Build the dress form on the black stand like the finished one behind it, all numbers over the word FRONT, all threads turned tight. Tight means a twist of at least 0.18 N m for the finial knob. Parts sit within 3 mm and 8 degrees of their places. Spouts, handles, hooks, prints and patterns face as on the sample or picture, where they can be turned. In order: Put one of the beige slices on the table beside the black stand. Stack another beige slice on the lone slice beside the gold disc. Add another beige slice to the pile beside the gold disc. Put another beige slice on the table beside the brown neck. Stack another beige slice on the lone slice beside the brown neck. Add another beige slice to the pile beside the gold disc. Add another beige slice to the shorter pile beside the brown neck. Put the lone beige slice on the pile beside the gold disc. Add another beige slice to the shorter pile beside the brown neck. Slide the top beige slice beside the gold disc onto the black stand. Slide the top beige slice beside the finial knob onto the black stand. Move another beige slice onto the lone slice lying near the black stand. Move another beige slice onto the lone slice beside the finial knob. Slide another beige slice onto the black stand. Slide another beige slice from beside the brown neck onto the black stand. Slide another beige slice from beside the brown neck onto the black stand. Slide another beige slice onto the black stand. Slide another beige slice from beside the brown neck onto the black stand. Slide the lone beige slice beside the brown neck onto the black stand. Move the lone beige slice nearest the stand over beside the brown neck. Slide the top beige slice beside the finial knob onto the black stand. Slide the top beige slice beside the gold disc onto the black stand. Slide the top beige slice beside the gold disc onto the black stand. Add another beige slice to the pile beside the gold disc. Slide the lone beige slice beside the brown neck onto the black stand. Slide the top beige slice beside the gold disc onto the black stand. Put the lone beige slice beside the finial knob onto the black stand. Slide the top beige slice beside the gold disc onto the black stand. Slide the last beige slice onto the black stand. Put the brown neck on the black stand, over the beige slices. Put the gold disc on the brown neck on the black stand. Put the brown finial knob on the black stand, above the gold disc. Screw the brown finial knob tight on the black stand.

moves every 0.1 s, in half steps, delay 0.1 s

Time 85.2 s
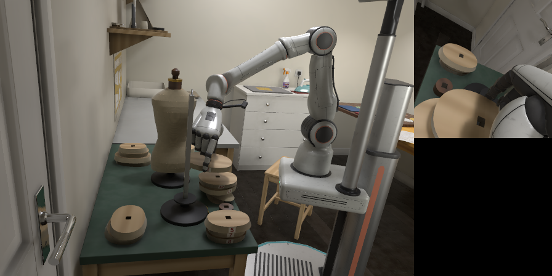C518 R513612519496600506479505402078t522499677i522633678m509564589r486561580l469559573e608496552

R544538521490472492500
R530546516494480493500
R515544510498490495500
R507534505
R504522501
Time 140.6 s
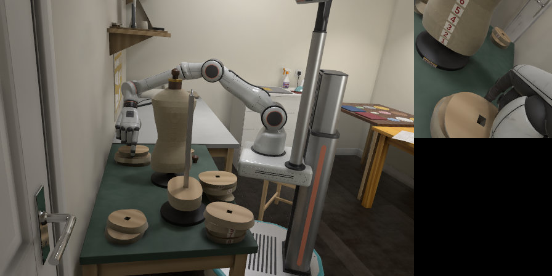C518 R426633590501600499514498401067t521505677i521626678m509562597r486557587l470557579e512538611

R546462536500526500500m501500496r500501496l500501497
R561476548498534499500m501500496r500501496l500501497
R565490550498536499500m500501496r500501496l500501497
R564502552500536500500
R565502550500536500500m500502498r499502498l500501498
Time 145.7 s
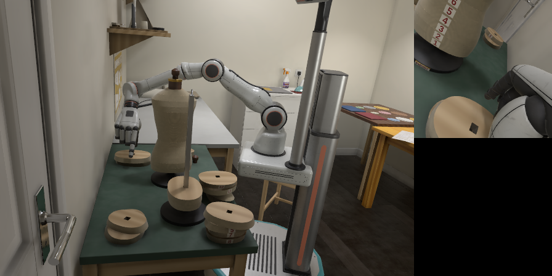C518 R425634588502600494508494401094t521486676i522641679m508562605r486557594l469555585e513537612

hold
R502498501
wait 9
R502510501t500507501i500501500
R502522501t500513501i500495499
R502528501500502500500t500515501i500491500
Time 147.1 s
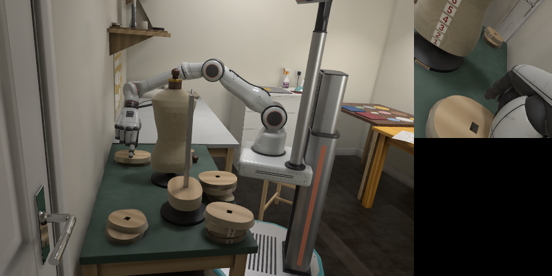C518 R425635589501600494508494400090t522490676i522641679m508562605r486557594l469555585e513537612

R502522501t500512500i500490499
R502516501t500512500i500490500
R502508501t500501500i499500500
R504504501t500515501i500485502m500500498r500500498l501501498
R504504501t501531500i502468501m501500495r500500496l501501496
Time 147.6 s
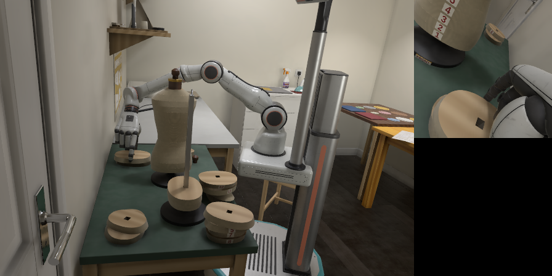C518 R425640589501600494507494400074t522502676i521634678m508562605r486557594l469555585e512539612

Rt502544497i503455498r500500496
Rm500500495r500500496l501501496
R502498501t502544496i503455497m500500496r500500496l501501496
R502482501m500500496r500500496
R502464501500502500500m500500496r500501496l500501497
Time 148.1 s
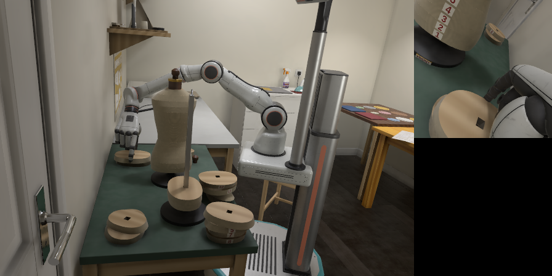C518 R425640589501600494507494400071t521504677i521632678m509562598r486557587l470557578e512539612

R502450501499512502500m500500496r500501496l500501497
R504454501500522500500t502543496m500500496r499501496l500501497
R503468503500530500500m500500496r499501496l500501497
R501486503500534500500
R501496503499534502500m500502498r500502498l500501498
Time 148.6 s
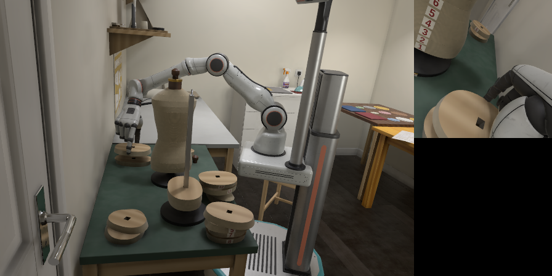C518 R425631589500600494489495401071t521504677i522632678m509562591r486558581l469559574e517530612

R504502501499534502500
R504518501499526502500
R502534501499516502500m500501499r499502499
R502540501
R502530501
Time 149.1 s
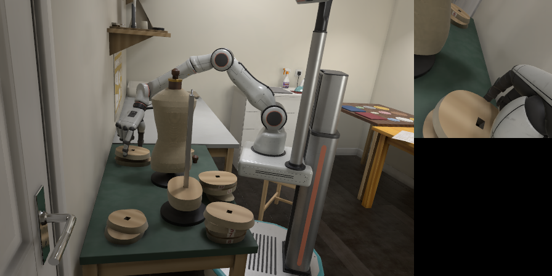C518 R425635589499600494467494406072t521504677i522632678m509564590r486560580l469560572e522524612

R502518501
R503510499
hold
hold
R502500501500502500500
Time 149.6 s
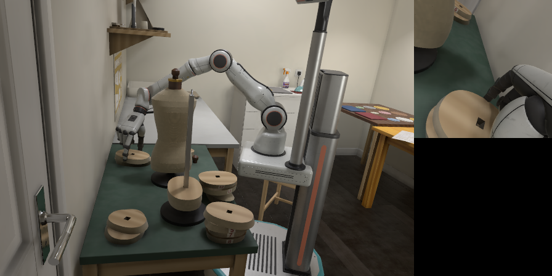C518 R425640589498600494466494406072t521504677i522632678m509564589r485561579l469560572e521526612

hold
hold
Rt502532499i502466500
R502500501499500497500t500511500i500488501
Rt500499500i500501500
R501500503499498497500t500499500i500501500
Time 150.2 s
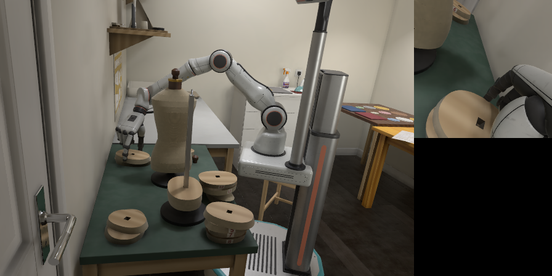C518 R425640589499600494465494406074t521503677i522632678m509564589r485561579l469560572e521526612

R501498503499498497500t500499500i500502500
R501494503499500497500t500499500i500502500
R502476501t500493500i500505500m500499502r500499502l500499502
R500456500499500497500t500487500i500510499m500499508l500500504
R499446502495504490500t500486499i500511498m500499508r500497508l500498505
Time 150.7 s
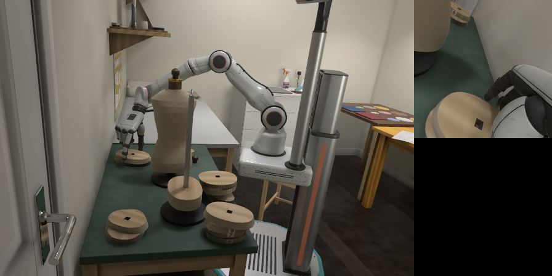C518 R425638589501600493466494406079t521500677i521637678m509564589r485561580l469559573e520527612

R497450503492508482500t501491499m500500509r500498506l501497508
R494468504488510474500m500499508r500499504
R494486504485510471500m500499507r501498505l501500504
R494498504486512469500l501500502
R494502504487512472500m500500502r500499504l501500502
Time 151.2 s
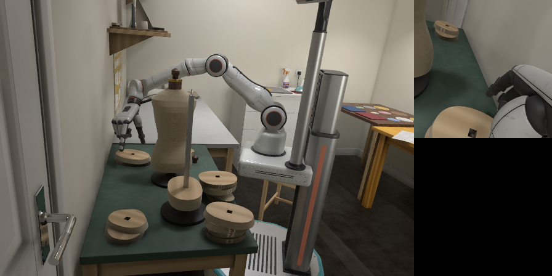C518 R424628589520596483457493410098t521485676i521648676m509562604r486557589l469557582e517531614

R495512502489508477500r500500503
R497524503491506484500l501499502
R499526502495504492500r500501502
R502522501
R502512501500500500500
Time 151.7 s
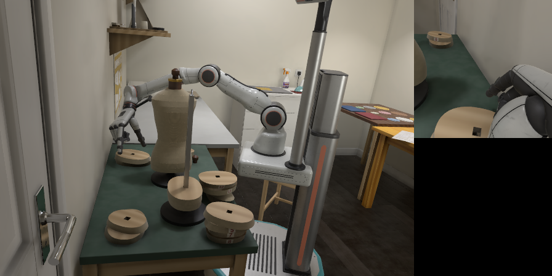C518 R424633589535590475451494413098t522485676i521648676m509562605r486557594l470555585e510544617

hold
hold
hold
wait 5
R503510499t500505501i500493502
R503522499500498500500t500510501i500486502
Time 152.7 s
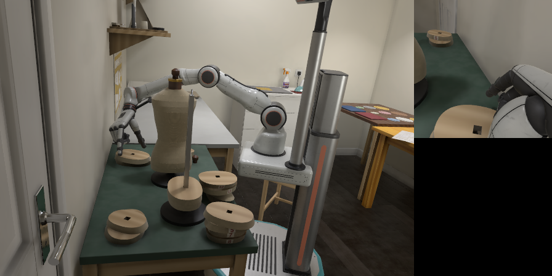C518 R424634589535590475451495413098t522486676i521648676m509562605r486557594l470555585e509545617

R503526499t500514501i500483502
R502522501t500512500i500487500
R502514501t500511500i500490500
R504510501t500502500i500501500
Rt499515501i500486501m500500498r500500498l500500498
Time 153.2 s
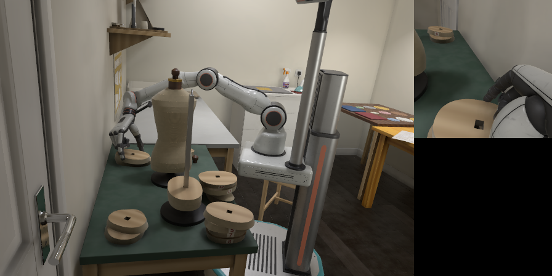C518 R424640589535590475452495413075t522500676i522630678m509562605r486557594l470555585e508548617

Rt500531501i501469500m500500495r500500496l500500496
R502502501t501544498i503455497r500500496l501500496
Rm500500495r500500496l501501496
R502498501t502544497i503455496m500500496r500500496l501501496
R502484501m500500496r500500496
